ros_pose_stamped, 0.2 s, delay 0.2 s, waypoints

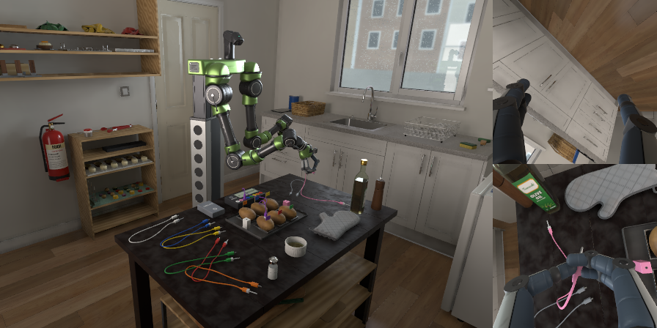R 630 -165 951, 46 -3 -89, -41 -89 -18, 0, tips 0 -6 127, 12 -1 126, -12 13 131. L 251 656 871, 29 58 -76, -89 -12 -44, 126, tips 0 75 145, 12 -74 147, -12 -74 147. Base. Camera 954 -1832 1549, -38 87 -32, 91 40 2
right_pose: {position: {x: 0.6300, y: -0.1647, z: 0.9512}, orientation: {x: -0.945, y: 0.226, z: -0.232, w: 0.042}}
right_gripper: {position: 0.0000}
right_thumb: {thumb_x: 0.0000, thumb_y: -0.0059, thumb_z: 0.1268}
right_index: {index_x: 0.0115, index_y: -0.0014, index_z: 0.1261}
right_middle: {middle_x: -0.0115, middle_y: 0.0129, middle_z: 0.1309}
left_pose: {position: {x: 0.2514, y: 0.6557, z: 0.8711}, orientation: {x: -0.747, y: 0.566, z: 0.064, w: 0.343}}
left_gripper: {position: 0.1261}
left_thumb: {thumb_x: 0.0000, thumb_y: 0.0752, thumb_z: 0.1454}
left_index: {index_x: 0.0115, index_y: -0.0741, index_z: 0.1465}
left_middle: {middle_x: -0.0115, middle_y: -0.0741, middle_z: 0.1465}
base: {forward: 0.0000, left: 0.0000, turn_left: 0.000}

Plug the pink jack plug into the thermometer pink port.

right_pose: {position: {x: 0.5608, y: -0.2062, z: 0.9512}, orientation: {x: -0.913, y: 0.362, z: -0.155, w: 0.105}}
right_thumb: {thumb_x: 0.0000, thumb_y: 0.0061, thumb_z: 0.1198}
right_index: {index_x: 0.0115, index_y: -0.0074, index_z: 0.1221}
right_middle: {middle_x: -0.0115, middle_y: -0.0101, middle_z: 0.1140}
left_pose: {position: {x: 0.2512, y: 0.6552, z: 0.8716}, orientation: {x: -0.747, y: 0.566, z: 0.064, w: 0.343}}
base: {forward: -0.0002, left: -0.0004, turn_left: 0.000}
